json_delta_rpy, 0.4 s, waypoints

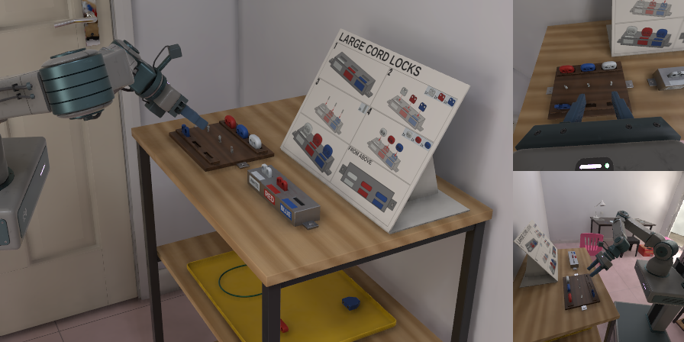R 511 161 942, 67 26 -70, 37 -93 1, 48. Camera 521 -1349 1559, 7 89 -44, 100 -8 -1

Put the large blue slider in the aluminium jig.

{"arm": {"position": {"x": -48.9, "y": 77.2, "z": -18.3}, "rotation": {"roll": 0.5, "pitch": -0.1, "yaw": 0.4}}}
